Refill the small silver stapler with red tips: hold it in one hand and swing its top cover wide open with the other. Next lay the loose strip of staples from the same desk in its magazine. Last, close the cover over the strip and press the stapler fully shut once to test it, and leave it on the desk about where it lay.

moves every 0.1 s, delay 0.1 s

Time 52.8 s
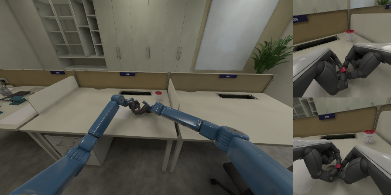C532 R487659433436576514521500598000t522551676i523578678m509564591r486561581l469559574e608609324 L483656435546588492482500402007t524455654i526418657m509436589r486440579l469440572e408639313

Rt500491500i499510499m500500503r500499503l501498503 Lt501507501i499491500m500501505r500501502l501502503
Rt499487500i498515499m500501505l501497504 Lt500511500i498486499m500502510r500501505l500502503
Rt499483500i498519499m500498509r500496506l501496505 Lt499511500i498486499m500503511r501504507l501503507
Rt499482500i499513500m500500506r500496506l500499507 Lt499508500i499495500m500500508r500502508l500501504
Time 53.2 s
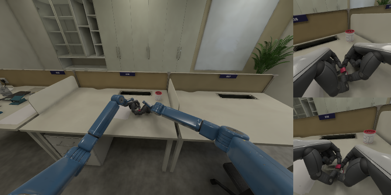C532 R487659433436576514521500598023t522535676i521596677m509563599r486557587l470555579e608609324 L483656435546588492482500402025t524467654i524402656m509439600r486443586l469443578e408639313

Rt499482500i500508501m500500503r500497505 Li500501501m500500506r500500506l502503505
Rt499487500m500500503r500500503l500501504 Lt500499500r500499505l501502504
Rm500500503r500500502l501500502 Lt500496500m500500503r500500503l501502504
Rt499497500i500499500r500501502 Lt500494500r500500503l500500502
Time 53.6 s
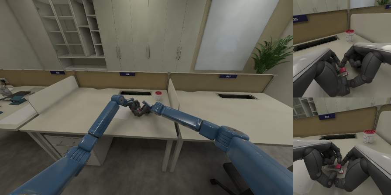C532 R487659433436576514521500598040t522521676i522602678m509563602r486556591l469556584e608609324 L483656435546588492482500402024t524467655i524405657m509438604r486443592l470445582e408639313

Rt499500500m500500502r499501502 Lt500495500r500500502l500499502
Rt499503500m500499502r499501502l500500501
Rt499504500
Rt499506500m500499502
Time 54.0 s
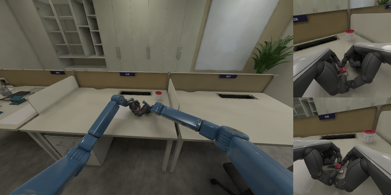C532 R487659433436576514521500598038t521522676i522601678m509562604r486557593l470556585e608609324 L483656435546588492482500402020t524462655i524405657m509438605r486443594l470445584e408639313

Rt499506501
Rt499506501
Rt499505500
Rt498505500
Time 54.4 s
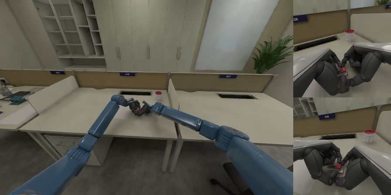C532 R487659433436576514521500598032t522528677i522601678m509561606r486557593l469556585e608609324 L483656435546588492482500402020t524462655i524405657m509438605r486443594l470445584e408639313

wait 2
R501499499t498502499
hold
L500498499
L500497499
R501497499t498500500 L501496499
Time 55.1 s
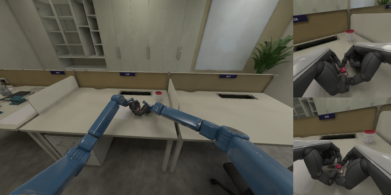C532 R487659433436576514521500598028t521531676i522601678m509561606r486557593l469556585e608609324 L483656435546588492482500402020t524462655i524405657m509438605r486443594l470445584e408639313

R503495498t498499500 L501494499
R509487497t499499500 L499486499
R516478496t501499500 L497478500
R519467495t502500501 L496477500500499500500
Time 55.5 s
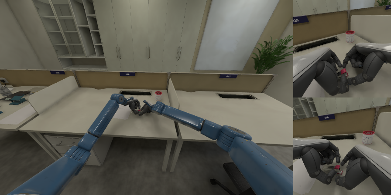C532 R491654433436576514521500598029t520531676i522601678m509561606r486557593l469556585e612606323 L483651435546588492483500402020t524462655i524405657m509438605r486443594l470445584e408637314

R518462494t502501501 L497483499
R517459495 L498490500
R515459496t500501500
R511468497
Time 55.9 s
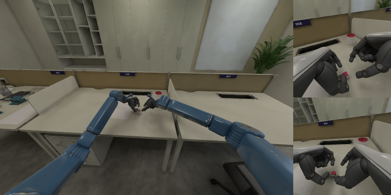C532 R498638431436575515522499598028t521532677i522601678m509562606r486557593l469556585e620598323 L482646436546588492483500401020t524462655i524405657m509438605r486443594l470445584e407636316

R507478497
R503489497
hold
hold
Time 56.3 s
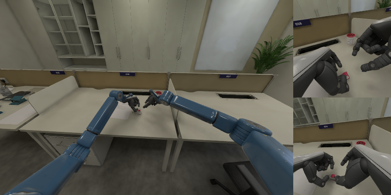C532 R500633431436576514521500598028t521532677i522601678m509562606r486557593l469556585e622595323 L482647436546588492483500401020t524462655i524405657m509438605r486443594l470445584e407636316

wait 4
L499499498
R501499499
hold
hold
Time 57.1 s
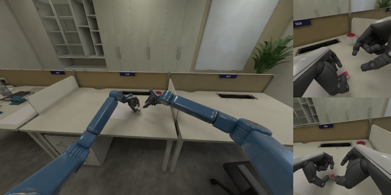C532 R500633431436576514521500598028t521532677i522601678m509562606r486557593l469556585e622595323 L481647436546588492483500401020t524462655i524405657m509438605r486443594l470445584e407636315

hold
L503500499t500498500i500504500
L506503499500499500500t501495500i501507500
L507504498t500492500i501510500
L506504498500499500500t500490500i501511500
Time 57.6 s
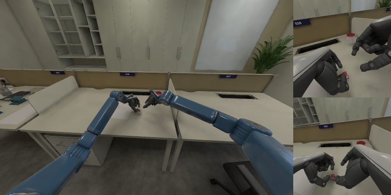C532 R500633431436576514521500598028t521532677i522601678m509562606r486557593l469556585e622595323 L483648435546588492484500401012t524458655i525411657m509438605r486443594l470445584e408637315

L505502498501499500500t500492500i501506500
L504501499t501493500i501505500
Lt500505499i500502499
L501499499t500503498i500505498m500500499r500500499l501500499
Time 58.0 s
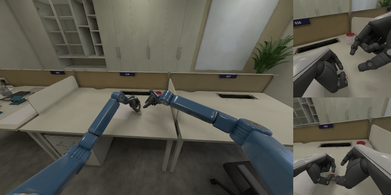C532 R500633431436576514521500598028t521532677i522601678m509562606r486557593l469556585e622595323 L485649435546588493485500401000t525450655i526419657m509438605r486443594l470445584e409637314

Lt500501500i500501500m499500500r499500500l501500500
Lt500494501
Lm500500501l500500501
Lt500498499i500502499
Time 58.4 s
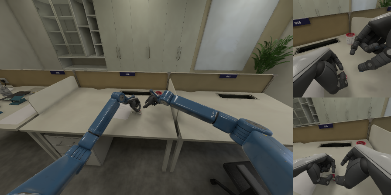C532 R500633431436576514521500598028t521532677i522601678m509562606r486557593l469556585e622595323 L485649435546588493485500401000t524448655i526420657m509438605r485443594l470445584e409637314

Lt500499500i500501500
L500501499t500499499i500501499r501500500
L500504498t501496499i501503499m500500498r501500498l501500498
L500505498499499500500t500499500i500499500m499500500r500501500l501500500
L501504498m500500501
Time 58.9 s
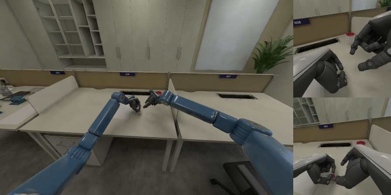C532 R500633431436576514521500598028t521532677i522601678m509562606r486557593l469556585e622595323 L485651435546588493485500401000t525446654i527422656m509438604r486443593l470445584e409638314

L502504499i499498501r500500501l500500501
L503505498
L503505498
L502505499t500500501
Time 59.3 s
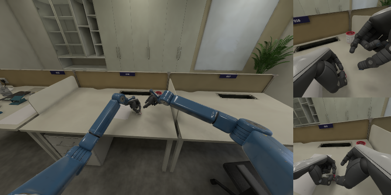C532 R500633431436576514521500598028t521532677i522601678m509562606r486557593l469556585e622595323 L486653435546588493486499401000t525446654i526420657m509439605r486443594l470445585e409639313

L502505499
L502505499
L502505499
L502505499t499501501
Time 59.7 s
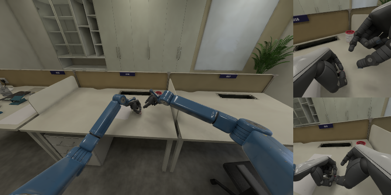C532 R500633431436576514521500598028t521532677i522601678m509562606r486557593l469556585e622595323 L486655435546588493486499401000t525446654i526420657m509439605r486443594l470445585e410639313

L502507499
L502508499
L502509498
R500499500 L502511498
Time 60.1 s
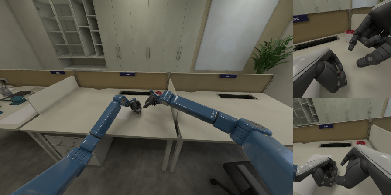C532 R500633431436576514521500598028t521532677i522601678m509562606r486557593l469556585e622595323 L487656435547588493486500401000t525446654i526420656m509439605r486443594l470445585e410640313

L502513498
L501514498t499501501i500501500
L501515498t500498500i501503499m500500497r500500497l500499498
L501516498t500495499i501505498m500501495r500500496l501500496
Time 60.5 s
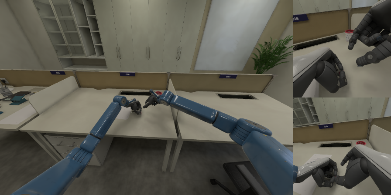C532 R500633431436576514521500598028t521532677i522601678m509562606r486557593l469556585e622595323 L487657436547588493486500401000t526445652i527422654m509439605r486443593l470444584e410640313

L501518498i500504499r500500496l501499496
L501519499m500500495r500500496l501499496
L501521498m500500495r500500496l501499496
L500500500500500500500r500500496
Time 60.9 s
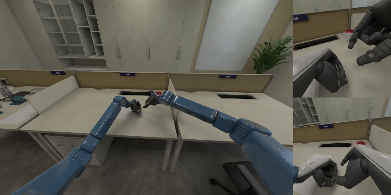C532 R498635433436576514521500598028t521532677i522601678m509562606r486557593l469556585e620598325 L484661437547588494486501401000t528443650i527425653m509439599r486443588l470443579e408643314

Lm500500496r500499496l500499497
Lm500500496r499499496l500499497
Lt498497500i500502500m500500496r499499496l500499497
Lm500499496r499499497l500499497
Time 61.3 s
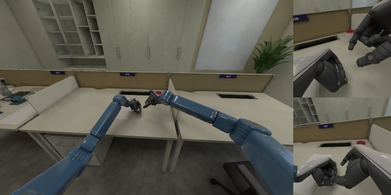C532 R500633431436576514521500598028t521532677i522601678m509562606r486557593l469556585e622595323 L486656436547588494486500401000t527442651i527425654m510439593r486442583l470442575e410640313

Lr500498498l500499498
L501503498t498500501i500500501m500498498r500498498
L501499498t498501502i500499501r500498499
L500495499t498502502i500498502m500499501r499499500l500500501
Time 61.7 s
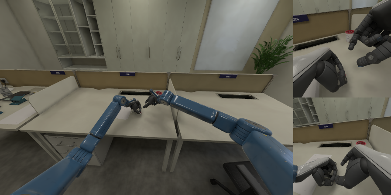C532 R500633431436576514521500598028t521532677i522601678m509562606r486557593l469556585e622595323 L486656436547588494486500401000t527442652i527424654m510437590r486441580l469441573e410640313

L499492499m500500504r500500503l501501503
L498489499t498503502i499498501m499501505r500501504l501502504
L497487499t499502501m499501506r500501505l501502504
L497485499m500501505r500501504l501501504
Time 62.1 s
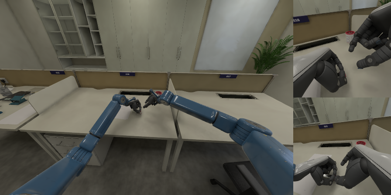C532 R500633431436576514521500598028t521532677i522601678m509562606r486557593l469556585e622595323 L486653435547588494486500401000t525444653i526422656m509438594r486441584l469442576e409639313

L497484500m500500505r500501504l501501503
L495479500t500502501i500499501m500500504l500501502
L490471501m500500503r500500503l500501502
L489471501m500500503r500500503l500500502
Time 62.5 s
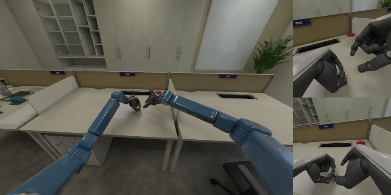C532 R500633431436576514521500598028t521532677i522601678m509562606r486557593l469556585e622595323 L484646436547588494486500401000t525445654i526420657m509438600r486442588l469444580e408636316

L493483500m500500503r500500503l501500502
Lm500500503r500500503l501500503
Lm500500503
Lr500501502l500500502
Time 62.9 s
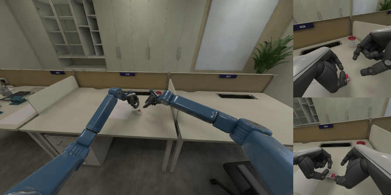C532 R500633431436576514521500598028t521532677i522601678m509562606r486557593l469556585e622595323 L481640436547588494486500401000t525446654i526420657m509439604r486442593l470444584e407634317

Lt500501500
L497496499t500504500i499496499
L493494500t500508500i499493499
L489491501t500510500i499490500
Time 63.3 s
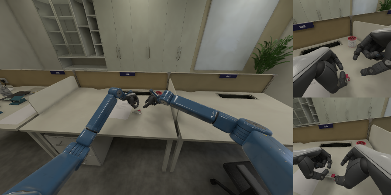C532 R500633431436576514521500598028t521532677i522601678m509562606r486557593l469556585e622595323 L480639436547588494486500401002t525450655i525416656m509439605r486443594l469444585e406634317

L487490501t500511500i499489500
L486489501t499511501i498489500
L486489501t499509502i499492500
L486489501t499505500
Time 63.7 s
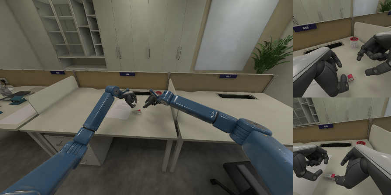C532 R500633431436576514521500598028t521532677i522601678m509562606r486557593l469556585e622595323 L474635437547588494486501401022t524464656i524403656m509439605r486443594l469444585e403632317

L486489501
L489491501
L492494501
L496496500
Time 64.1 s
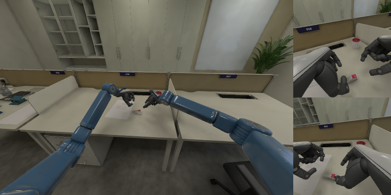C532 R500633431436576514521500598028t521532677i522601678m509562606r486557593l469556585e622595323 L469632438547588494486500401024t523465655i524401656m509439605r486443594l469444585e401630318

hold
hold
hold
hold
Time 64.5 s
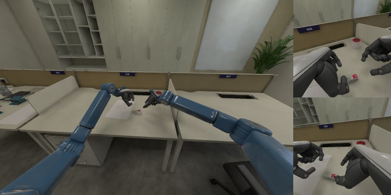C532 R500633431436576514521500598028t521532677i522601678m509562606r486557593l469556585e622595323 L469631438547588494486500401024t523465655i524401656m509439605r486443594l469444585e401629318

hold
hold
hold
hold
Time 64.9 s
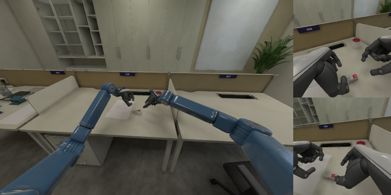C532 R500633431436576514521500598028t521532677i522601678m509562606r486557593l469556585e622595323 L469631438547588494486500401024t523465655i524401656m509439605r486443594l469444585e401629318

hold
hold
hold
hold
